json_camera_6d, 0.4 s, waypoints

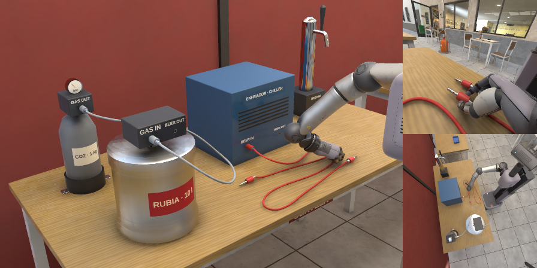R 469 83 1577, 45 47 76, 80 16 -58, 6, tips 15 26 104, 13 52 105, 6 38 52, -9 36 47. Base. Camera 749, -4 -91 -41
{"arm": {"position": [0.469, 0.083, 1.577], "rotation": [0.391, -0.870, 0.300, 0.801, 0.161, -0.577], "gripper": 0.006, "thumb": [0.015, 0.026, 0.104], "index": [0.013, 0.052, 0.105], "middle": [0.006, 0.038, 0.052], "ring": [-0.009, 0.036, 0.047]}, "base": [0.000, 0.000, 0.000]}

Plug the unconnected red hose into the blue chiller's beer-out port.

{"arm": {"position": [0.469, 0.083, 1.577], "rotation": [0.392, -0.870, 0.300, 0.800, 0.161, -0.577], "gripper": 0.009, "thumb": [0.014, 0.024, 0.104], "index": [0.013, 0.054, 0.105], "middle": [0.006, 0.038, 0.052], "ring": [-0.009, 0.036, 0.047]}, "base": [0.000, 0.000, 0.000]}
